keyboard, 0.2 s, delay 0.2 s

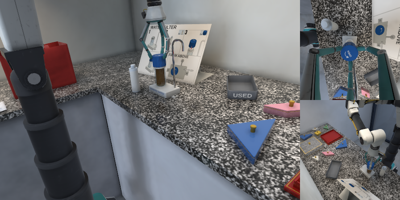R 20 209 925, 1 100 0, 99 -1 12, 51, tips 0 -34 198, 26 16 199, -26 17 199. Base. Camera 377, -4 41 91, 100 10 0

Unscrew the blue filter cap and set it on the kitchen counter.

> q21 x15
